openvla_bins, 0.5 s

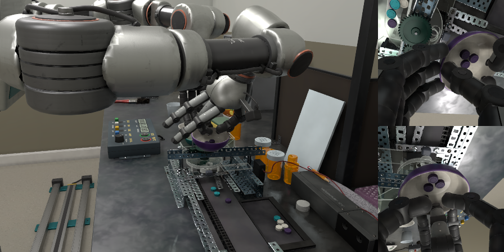R 50 14 687, -31 75 58, -85 5 -52, 9, tips 0 -19 129, 23 102 129, 0 8 135, -23 102 129. L 29 0 737, 10 98 14, 45 8 -89, 0, tips 0 9 144, 23 -2 144, 0 -7 146, -23 -1 145. Camera 381, 0 -95 -32

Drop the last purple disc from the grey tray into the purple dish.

132 128 121 125 128 126 30 128 131 128 128 128 128 128 130 126 128 128 128 128 128 128 128 128 128 0 128 128 128 128 128 128 128 128 128 128 128 128
